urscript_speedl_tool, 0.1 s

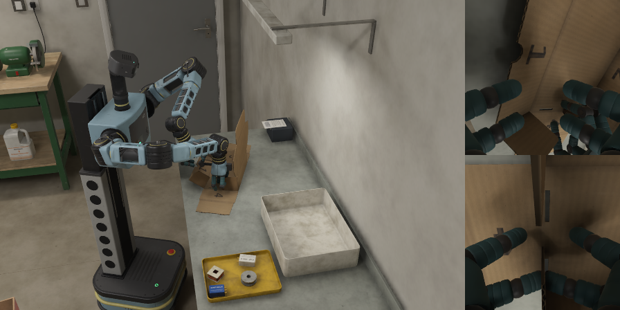R -80 1200 1648, 2 100 0, 19 0 98, 40, tips 19 -22 125, 19 34 126, -19 7 105, -19 -5 105. L -177 1149 1756, 42 91 -4, 90 -40 15, 34, tips 18 25 110, 19 -25 110, -19 -25 110, -19 25 109. Base. Camera 1222, -1 53 85, 100 2 0

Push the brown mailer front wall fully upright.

speedl(in_tool([0.000, 0.000, 0.000, 0.00, 0.00, 0.00]), a=5) # right
rq_move(165) # right
set_thumb([0.000, 0.000, 0.000]) # right
set_index([0.000, 0.000, 0.000]) # right
set_middle([0.000, 0.000, 0.000]) # right
set_ring([0.000, 0.000, 0.000]) # right
speedl(in_tool([-0.068, -0.096, 0.106, -0.75, 0.00, 0.67]), a=5) # left
rq_move(178) # left
set_thumb([0.000, 0.000, 0.000]) # left
set_index([0.000, 0.000, 0.000]) # left
set_middle([0.000, 0.000, 0.000]) # left
set_ring([0.000, 0.000, 0.000]) # left
set_base([0.000, 0.000, 0.00])
